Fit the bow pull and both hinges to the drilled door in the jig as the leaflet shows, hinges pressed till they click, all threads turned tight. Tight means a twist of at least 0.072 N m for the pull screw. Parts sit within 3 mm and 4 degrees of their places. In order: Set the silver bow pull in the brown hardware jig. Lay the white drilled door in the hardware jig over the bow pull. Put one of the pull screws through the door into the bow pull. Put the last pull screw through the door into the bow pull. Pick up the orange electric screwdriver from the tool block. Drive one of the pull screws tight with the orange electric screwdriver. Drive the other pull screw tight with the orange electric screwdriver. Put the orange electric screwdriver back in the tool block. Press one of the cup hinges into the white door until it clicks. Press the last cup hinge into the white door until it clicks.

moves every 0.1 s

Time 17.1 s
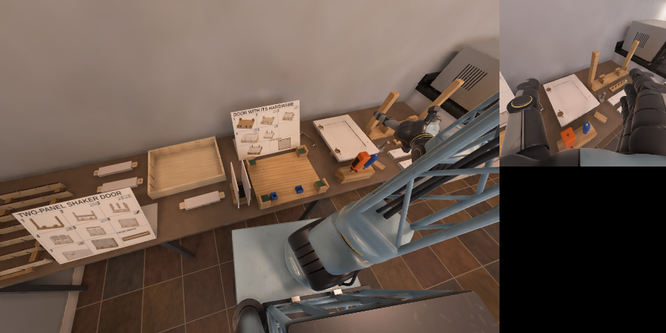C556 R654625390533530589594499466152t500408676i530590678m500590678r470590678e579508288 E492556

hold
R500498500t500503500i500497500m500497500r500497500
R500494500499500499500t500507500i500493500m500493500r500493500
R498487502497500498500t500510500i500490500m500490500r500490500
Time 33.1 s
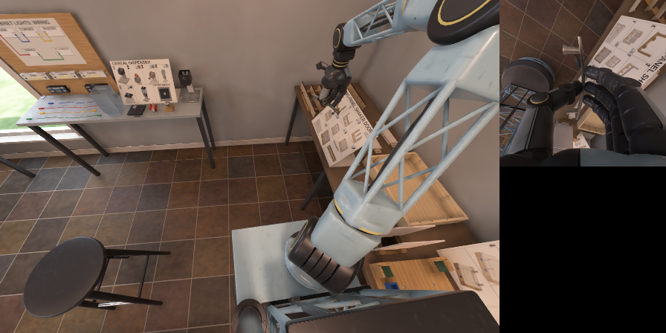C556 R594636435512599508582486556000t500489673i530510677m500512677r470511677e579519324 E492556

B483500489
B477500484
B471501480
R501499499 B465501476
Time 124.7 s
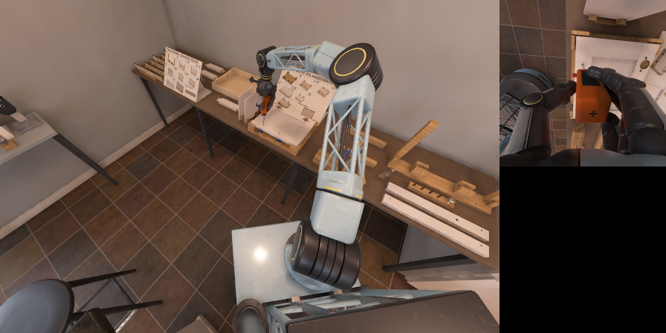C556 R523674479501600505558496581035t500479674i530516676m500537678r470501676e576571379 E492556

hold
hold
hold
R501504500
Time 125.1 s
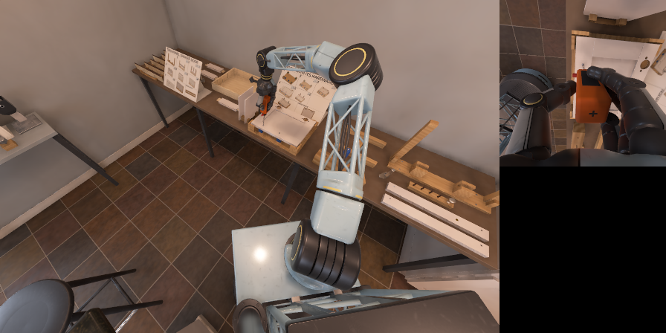C556 R523674479501600505558496581035t500479674i530516676m500537678r470501676e576572379 E492556

hold
hold
R500504500500500499500
hold
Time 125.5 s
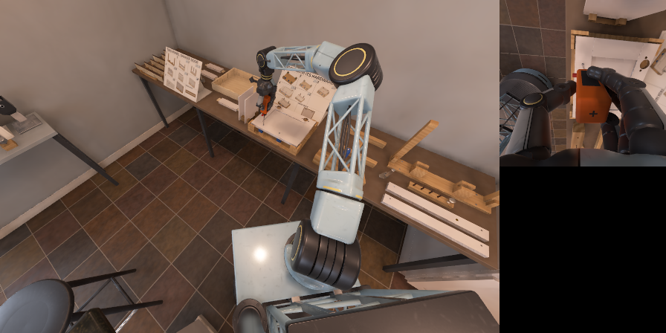C556 R523674480502600505558495581035t500479674i530516676m500537678r470501676e576572379 E492556

hold
hold
R500505500
hold
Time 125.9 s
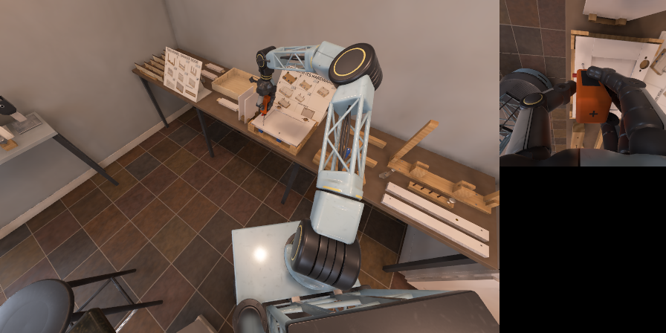C556 R523674480502600505558495581035t500479673i530515676m500537678r470501676e576572380 E492556

hold
hold
hold
hold
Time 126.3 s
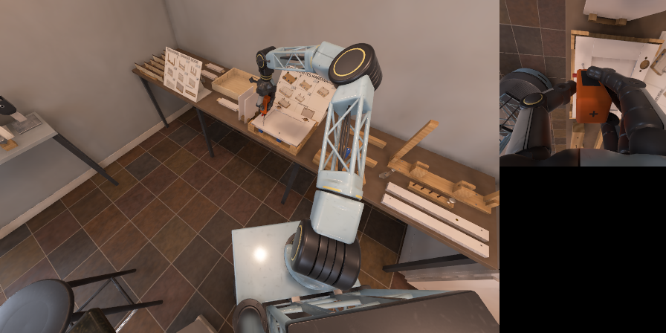C556 R523674480502600505558495581035t500479673i530515676m500537678r470501676e576572380 E492556

hold
hold
Rt500524489i500495499m500465487
hold
hold
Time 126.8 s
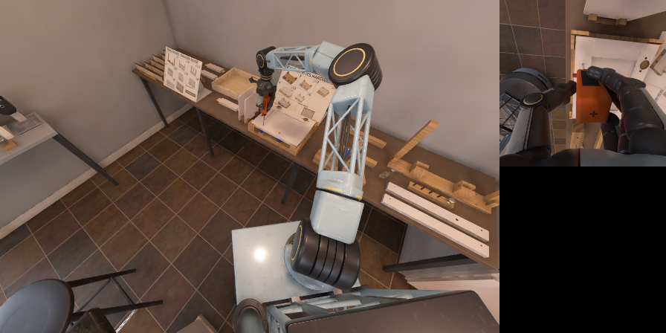C556 R523674480502600505558495581035t500479673i530515676m500537678r470501676e576572380 E492556

hold
hold
R501505499
hold
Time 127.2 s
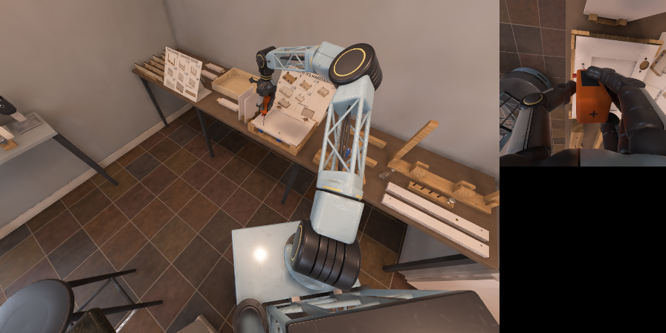C556 R523674480502600505557495582035t500479673i530515676m500538678r470501676e576572380 E492556

R500506500
R500506500
hold
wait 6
R500502500
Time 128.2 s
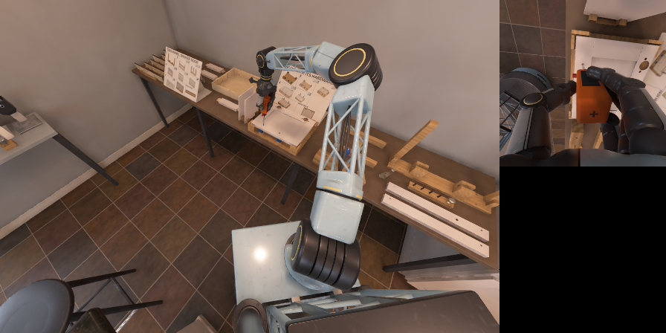C556 R523674480502600505557495582035t500479673i530515676m500538678r470501676e576572380 E492556

R500499500
R500499500499500500500
R501499499500498500500
R501499499500496500500
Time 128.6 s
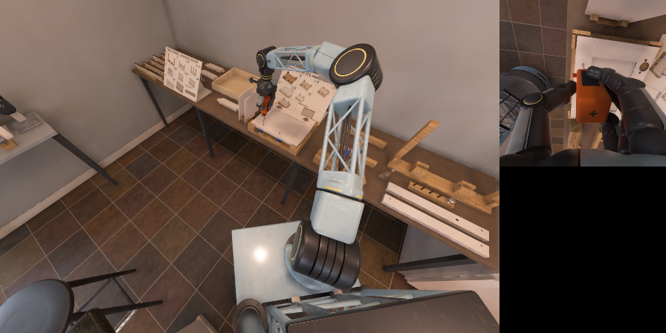C556 R524674479501600505554495584035t500479673i530515677m500538678r470501676e576572379 E492556

R500499500500495499500
R500499500500494499500
R500499500500494499500
R501498499500496500500
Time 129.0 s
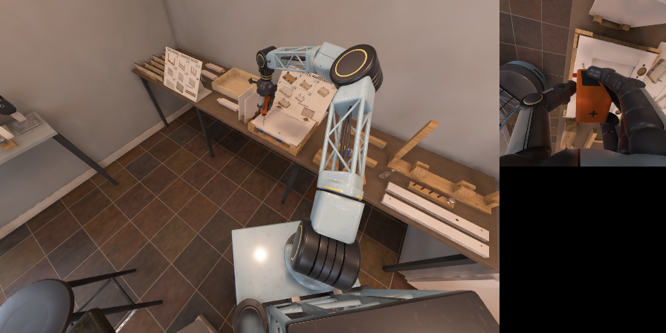C556 R524674479502600505548495588035t500479673i530515677m500537678r470501676e577572379 E492556

R501496500
R500493500
R500490499500500499500
R503486497500501499500
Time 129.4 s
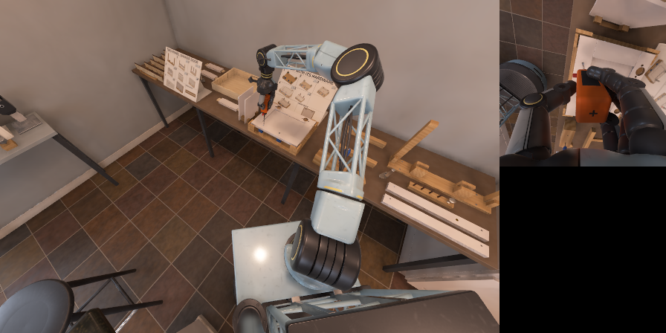C556 R524671479502600504547495588035t500479673i530515677m500537678r470501676e577572379 E492556

R509480493t500523490
R520478485500503500500
R529480478500505500500
R537489472500506501500e528474474
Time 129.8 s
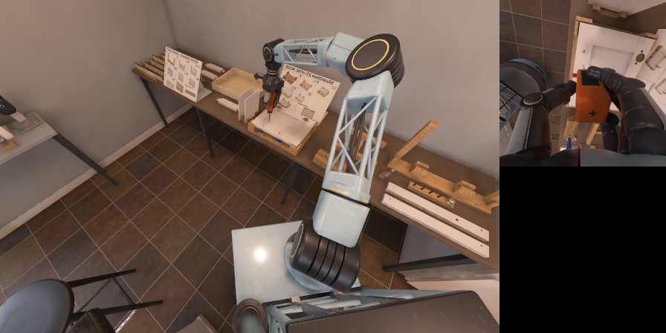C556 R531664474502600505550495586035t500479674i530515677m500537678r470500676e583564373 E492556

R541498470499506501500e530476472
R539506472499505500500
R531510477500504500500
R519511485500503500500r500501500
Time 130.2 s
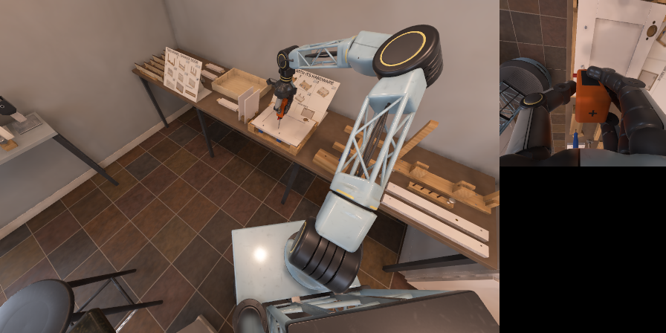C556 R546666462502600505557495582035t500479674i530515677m500537678r470500676e593557363 E492556

R511508491499502500500
R505503497
hold
hold
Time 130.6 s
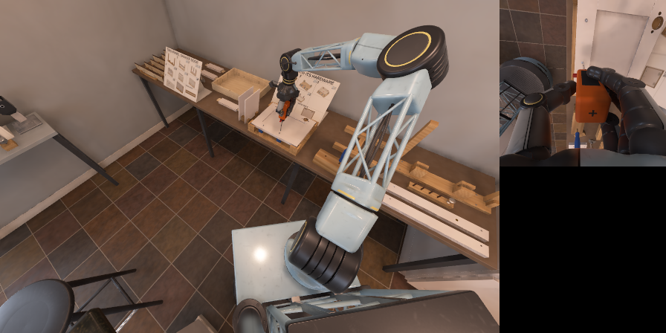C556 R549669460502600504558496581035t500479674i530515677m500537678r470500676e596556361 E492556

hold
hold
R500501499
R500502499501500501500
R500504499
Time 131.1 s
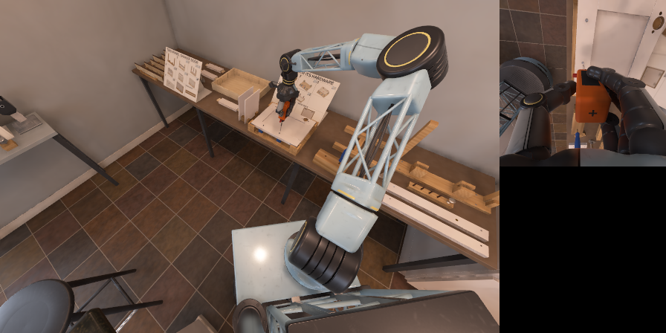C556 R549669460502600504558496581035t500479674i530515677m500537678r470500676e596557361 E492556

R500506498501500501500
R499507498501500501500
R499507499
R500505500
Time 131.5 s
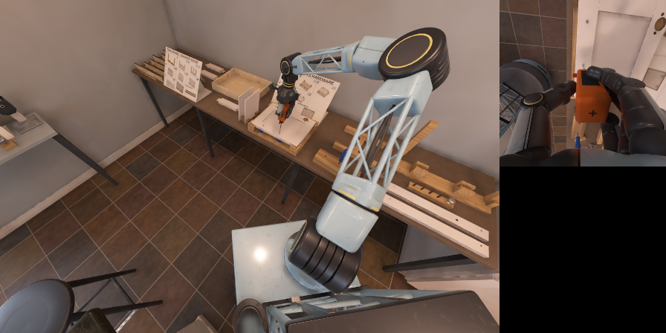C556 R548672459500600505558495581035t500479674i530515677m500537678r470500676e597558361 E492556

R500505500
R500504500
R500505499
hold
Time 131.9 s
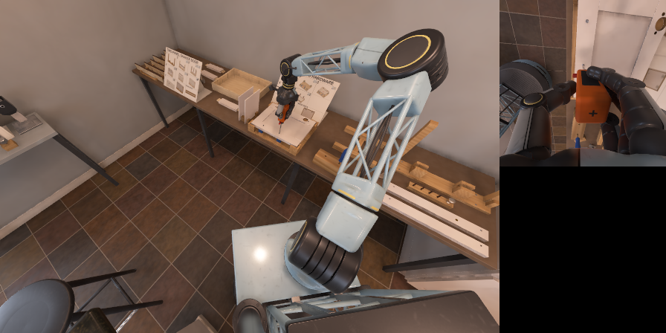C556 R548673460500600506558495581035t500479674i530515677m500537677r470500676e597558362 E492556

R500505500
hold
hold
hold
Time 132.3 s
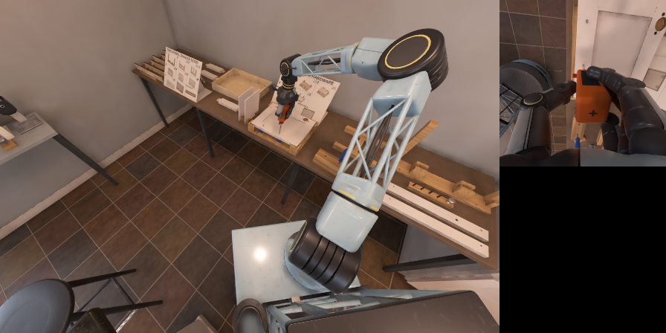C556 R548673460500600506558495581035t500479674i530515677m500537677r470500676e597558362 E492556

hold
hold
R500505499
hold
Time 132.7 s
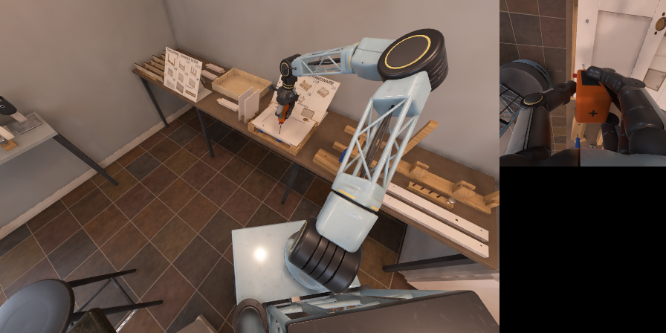C556 R548674460500600506558495581035t500479674i530515677m500537677r470500676e597558362 E492556

R501505500
hold
hold
hold
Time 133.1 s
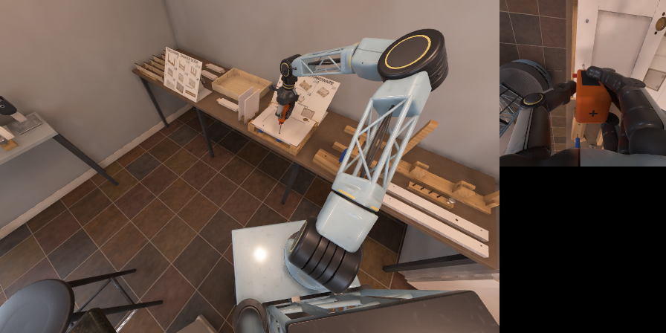C556 R549674460500600506558495581035t500479674i530515677m500537677r470500676e597558362 E492556

hold
R500505500
hold
hold
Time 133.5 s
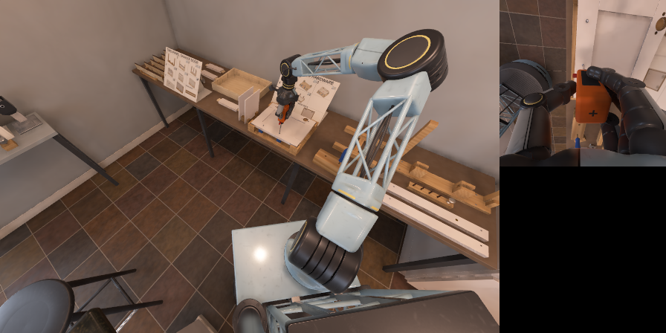C556 R548674460500600506558495581035t500479674i530515677m500537677r470500676e597558362 E492556

hold
hold
hold
hold
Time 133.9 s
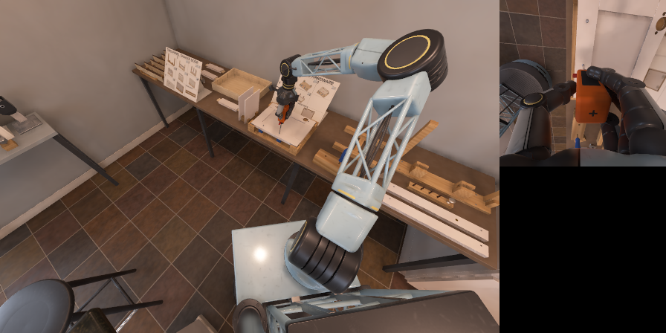C556 R549674460500600506558495581035t500479674i530515677m500537677r470500676e597558362 E492556

hold
Rt500524490i500494498r500502501
hold
hold
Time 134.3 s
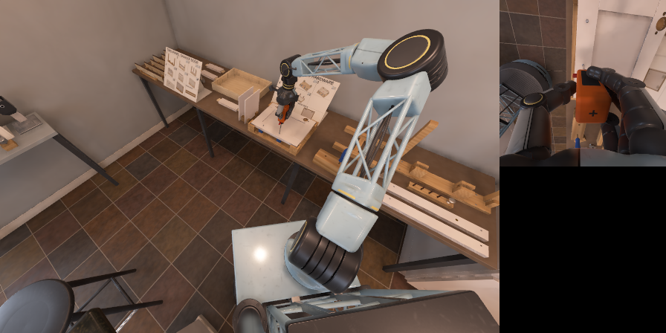C556 R549674460500600506558495581035t500479674i530515677m500537677r470501676e597558362 E492556

R500505499
hold
hold
hold
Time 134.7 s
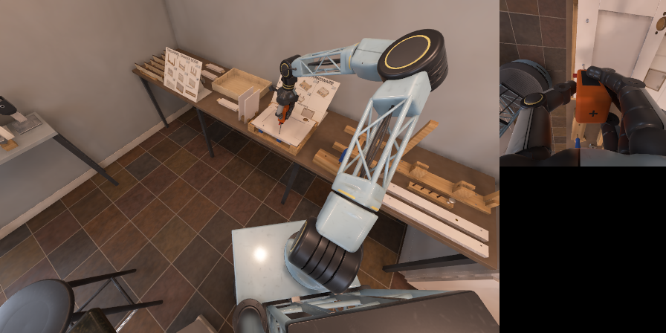C556 R548674459500600506558495581035t500479674i530515677m500538677r470501676e597558362 E492556

hold
hold
hold
hold
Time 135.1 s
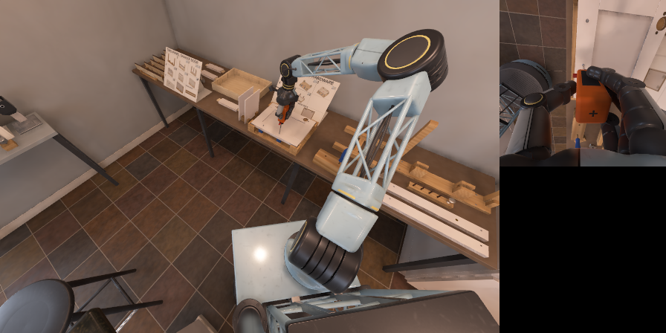C556 R548674459500600506558495581035t500479674i530515677m500538677r470501676e597558362 E492556

R500504500
hold
hold
R500504500
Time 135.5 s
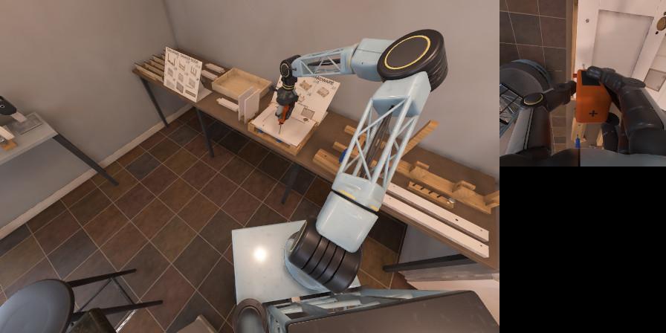C556 R548674459500600506558495581035t500479674i530515677m500538677r470501676e597558362 E492556

hold
hold
hold
hold
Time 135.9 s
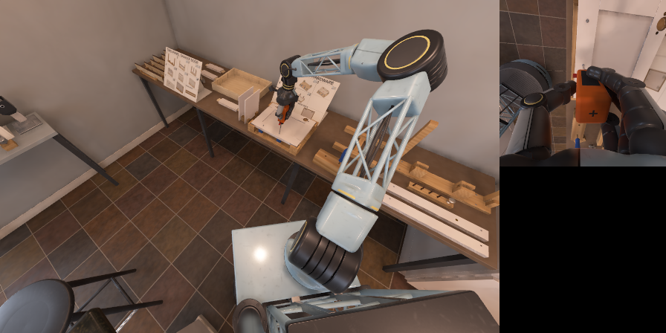C556 R548674460500600506558495581035t500479674i530515677m500538677r470501676e597559362 E492556

hold
hold
hold
Ri500495498m500465488r500499500
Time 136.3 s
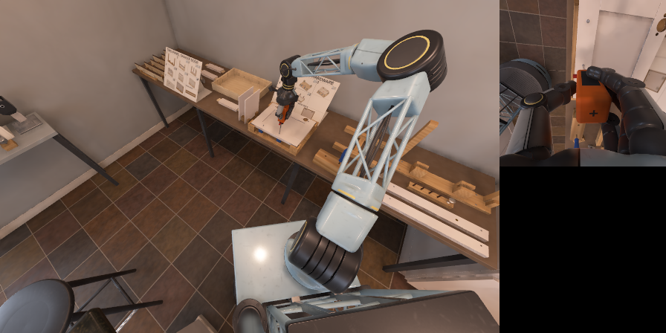C556 R548674460500600506557495582035t500480674i530515677m500538677r470502676e597559362 E492556

hold
hold
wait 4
R500502500
R500499500
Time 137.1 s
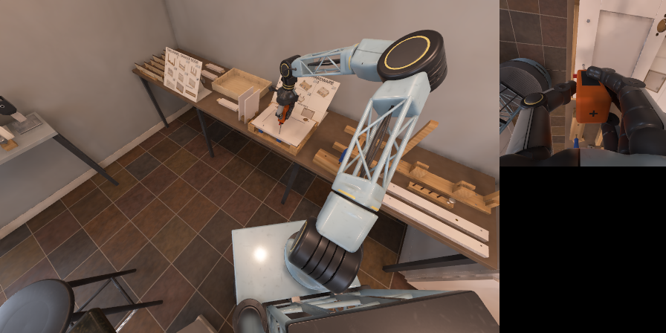C556 R548674459500600505557495582035t500480674i530515676m500538677r470502677e597559362 E492556

R500499500500501500500
R500499500500499500500
R500499500501496500500
R500499500501495500500
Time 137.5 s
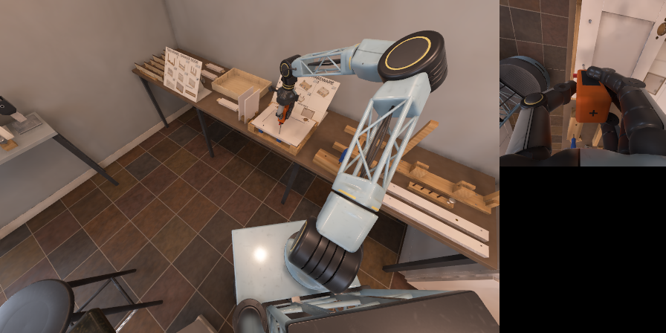C556 R548674459500600506553495585035t500479674i530515677m500538677r470501676e598559362 E492556

R500499499500494500500
R500499500500494500500
R501498500500496500500
R500496500
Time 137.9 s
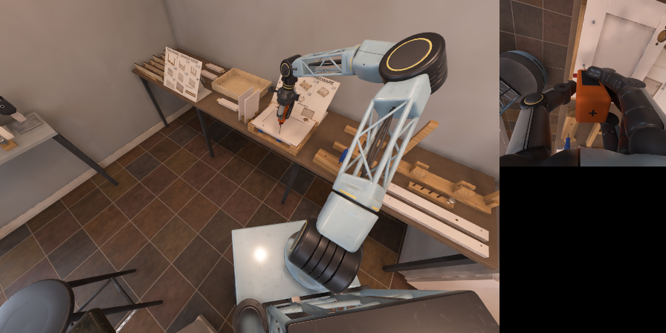C556 R549674459500600505547496588035t500479674i530515677m500538677r470501676e599560362 E492556

R500494500
R501492499501500500500
R505487496
R510482492500501500500
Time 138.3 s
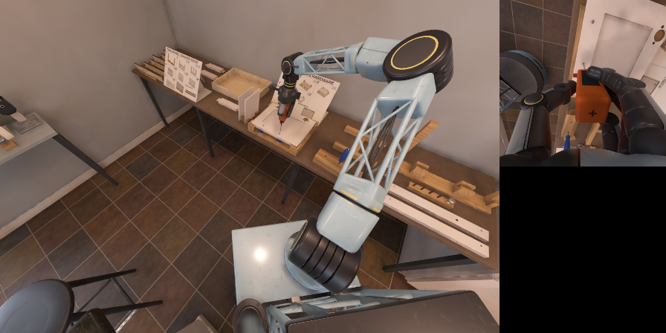C556 R550670458500600506547495588035t500479674i530515677m500538677r470501676e600558360 E492556

R520480485500503500500e507482480
R530483479500504500500e512479473
R540487473500504500500
R545492469500504500500
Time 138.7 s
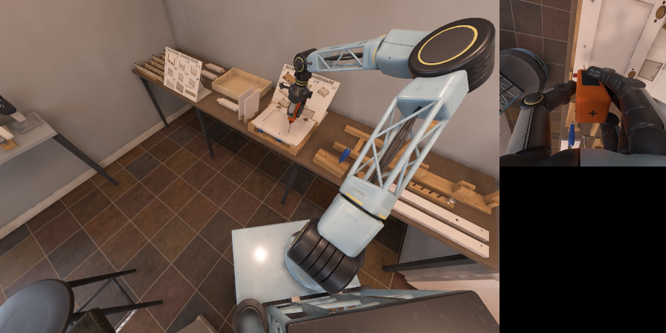C556 R563664449500600506551495586035t500479674i530515677m500538677r470501676e605550350 E492556

R547497467499504500500
R546498467499504500500
R546500468499503500500
R547501468500503500500e518489466
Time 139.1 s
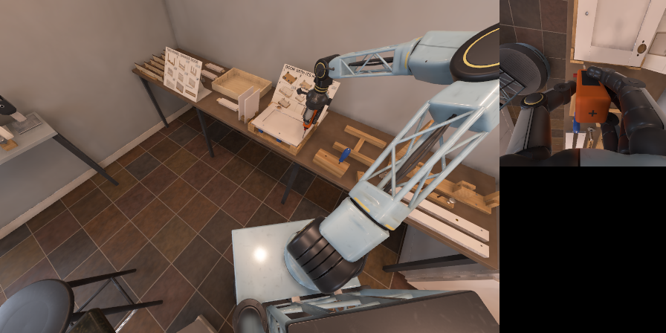C556 R582664435500600506556495583035t500479674i530515677m500538677r470501676e614544335 E492556

R547503467500504500500e516490467
R546503467499504500500e516491467
R546505468499504500500e516494469
R545507469499504500500e515496471
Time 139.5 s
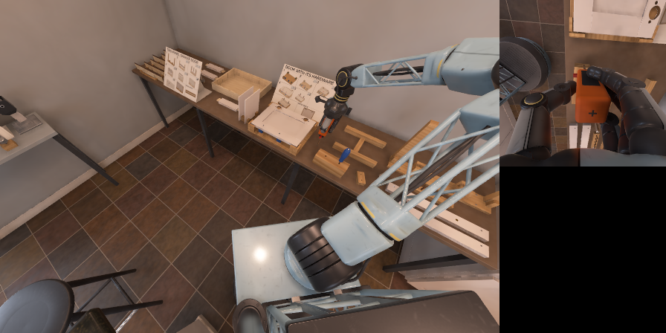C556 R601666421501600505560495580035t500479674i530515677m500538677r470501676e621541321 E492556

R540510472500504500500e512498475
R532510478500503500500e510500481
R521509485499503500500
R512505492
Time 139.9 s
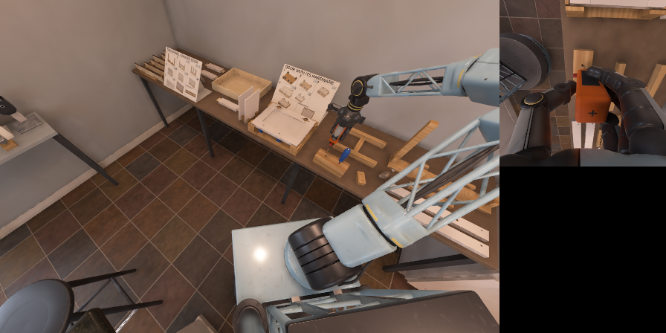C556 R613670413500600505564496577035t500479674i530515677m500538677r470501676e625541312 E492556

R505502496
hold
hold
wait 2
R500500500
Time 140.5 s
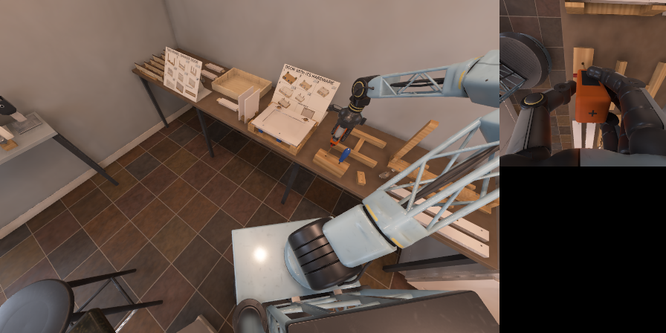C556 R614671413500600505564496577035t500479674i530515677m500538677r470501676e626541312 E492556

R499502500
R499505499
R499507499
R499511499
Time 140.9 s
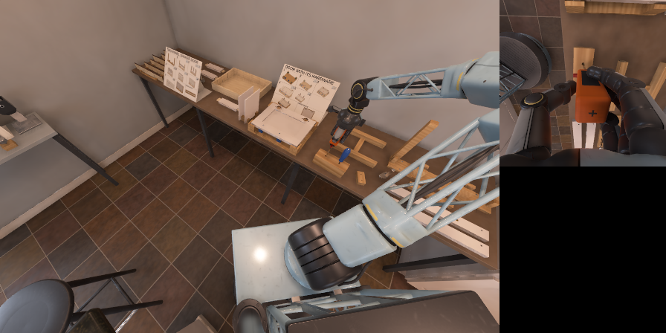C556 R613673412501600505564496577035t500479674i530515677m500538677r470501676e626542313 E492556

R498514499
R499517500
R500519500
R500521499
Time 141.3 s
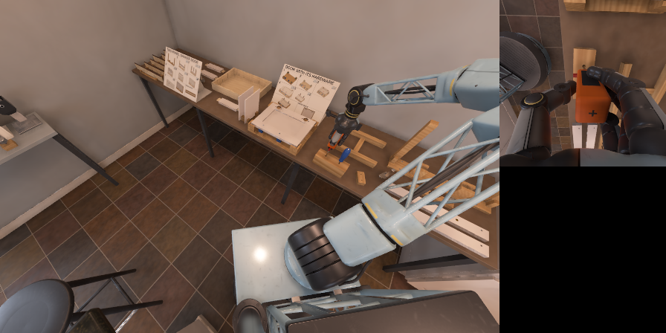C556 R613680412500600504564496577035t500479674i530515677m500538677r470501676e628545316 E492556

R500521499
R500517500501500500500
R500513500e501505507
R500508500e499502505
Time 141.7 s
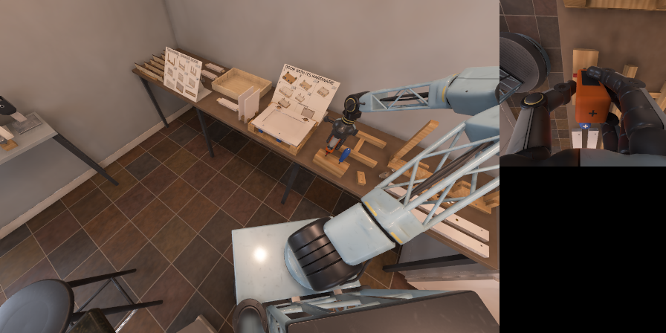C556 R613688412500600505564496577035t500479674i530515677m500538677r470501676e630549319 E492556

R500504500
hold
hold
hold
R500499500500500500500t500512496i500497499m500482495
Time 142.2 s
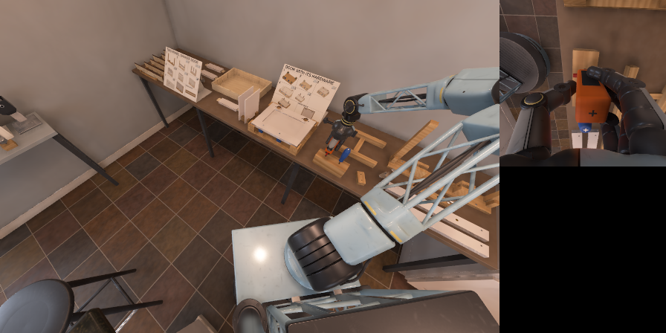C556 R613690412500600505564496577035t500479674i530515677m500538677r470501676e630549319 E492556

Rt500500501i500499500m500499500
Rt500499500i500501500m500501500r500501500
R500499500
Rt500499499i500501500m500500499r500502500
Ri500502500m500500499r500502500
Rt500495500i500506500m500504500r500507500
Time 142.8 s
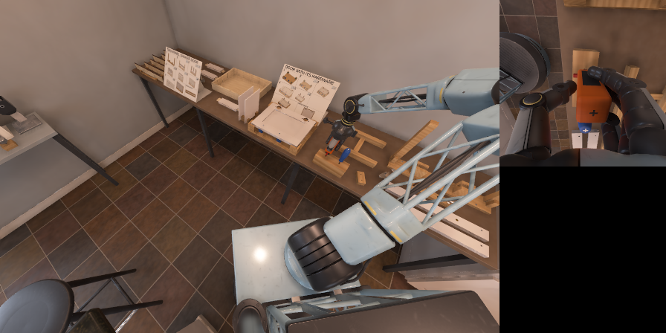C556 R613690412500600505564496577040t500477674i530517677m500541677r470502676e630549319 E492556

Rt500490501i500515500m500508500r500516501
Rt500486501i500521500m500512500r500527501
Rt500485501i500525500m500515500r500535500
Rt500486501i500526500m500516500r500539499
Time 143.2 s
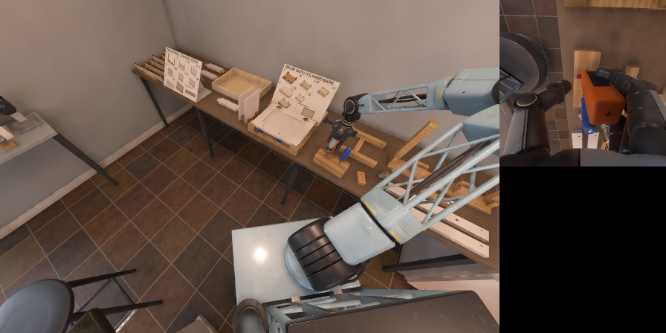C556 R613690412500600505564496577067t500465675i530534677m500556677r470523676e630549319 E492556

R500499500t500487501i500525499m500515500r500538498
Ri500519499r500531497
Rt500495500r500521497
Ri500498501m500495500r500499501
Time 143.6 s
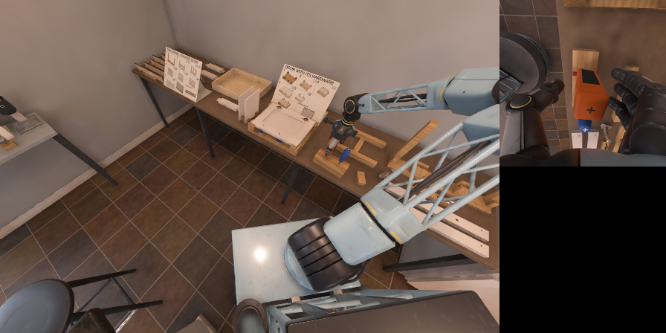C556 R613689412500600505564496577093t500453676i530558676m500570678r470563674e630549319 E492556

Ri500489502m500491501r500485504
Ri500487502m500490501r500482504
Rm500493500
Rm500495500r500494501
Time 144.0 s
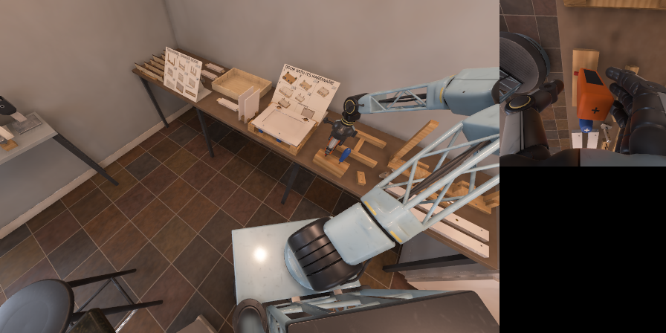C556 R613690412500600505564496577084t500453676i530547678m500560678r470547678e630549319 E492556

Ri500498500m500497500
Rm500497500
Rm500497500
Rm500497500
Rm500497500
Rm500497500
Rm500496500
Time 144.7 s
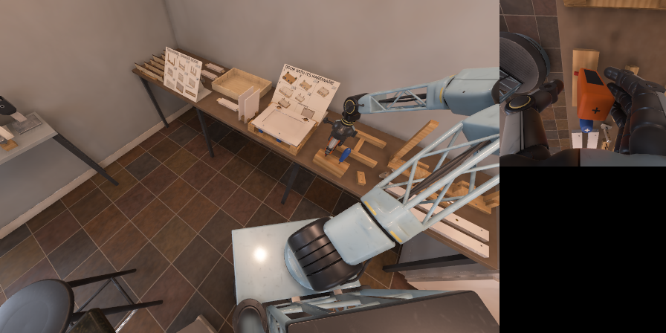C556 R613690412500600505564496577078t500453676i530545678m500554678r470545678e630549319 E492556

hold
Rm500497500
Rm500497500
Rm500497500
Rm500496500
R500498500
R500496500m500497500
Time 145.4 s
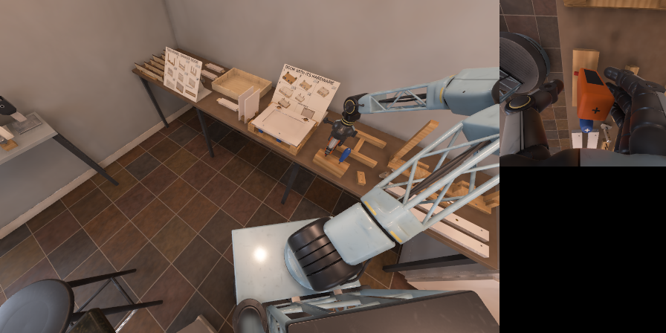C556 R613689412500600505564496577072t500453676i530545678m500548678r470545678e630549319 E492556

R500490500m500497500
R500482500
R500473500
R500465500
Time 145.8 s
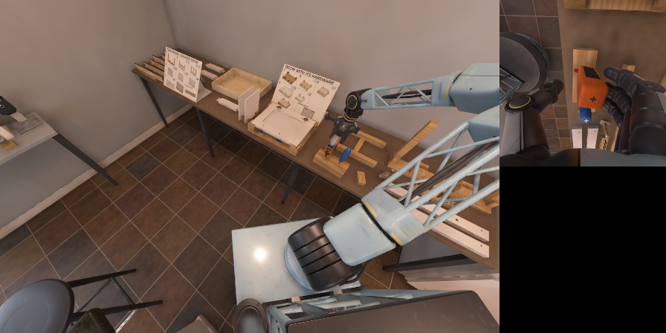C556 R613682412500600505564496577069t500453676i530545678m500545678r470545678e629546316 E492556

R501461499500502499500
R502460498500506499500e484477484
R505465497501510498500t500503500i500496500m500496500r500497500
R509472496502513497500t500507500i500493500m500493500r500493500
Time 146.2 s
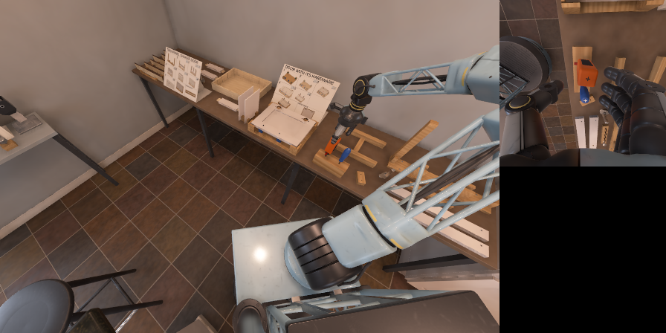C556 R614667412503600506570494571068t500453676i530545678m500544678r470545678e622537310 E492556

R514480493503516497500t500510500i500490500m500490500r500490500
R517487491503518496500t500512500i500489500m500489500r500489500
R519493490503519496500t500501500i500499500m500499500r500499500
R521497490504519496500t500509498i500495499m500495499r500495499
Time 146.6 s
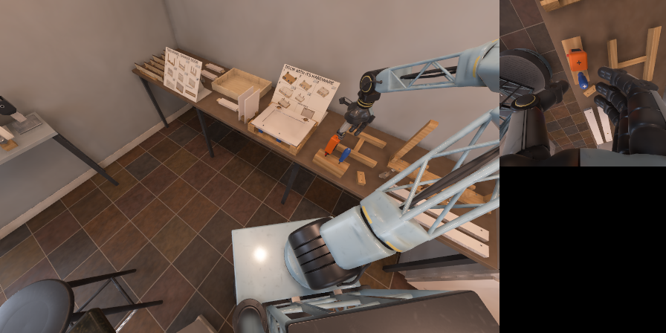C556 R621661408510599509585487552048t500463676i530534678m500534678r470535678e615529305 E492556

R524500489505518496500t500501500i500498500m500498500r500498500
R525503487505518496500t500505500i500495500m500495500r500495500
R525505488505518496500t500502500i500499500m500499500r500499500
R525507488506518496500t500516496i500492498m500492498r500492498
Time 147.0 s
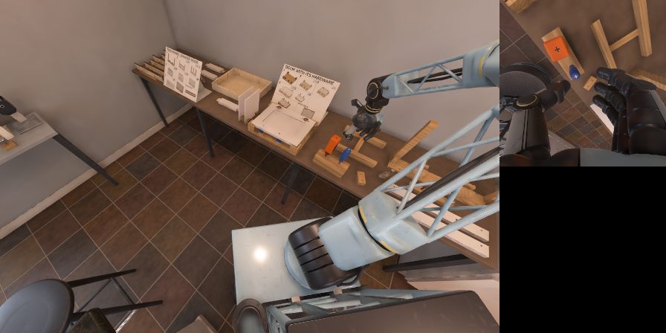C556 R631662403518598512594480526042t500466675i530531678m500531678r470532678e610525303 E492556

R526507488506518496500t500501500i500499500m500499500r500499500
R527509487506518497500t500502500i500498500m500498500r500499500e487493503
R527510488507518497500t500495502i500502501m500502501r500501501e488495504
R528511488508518496500e491497505
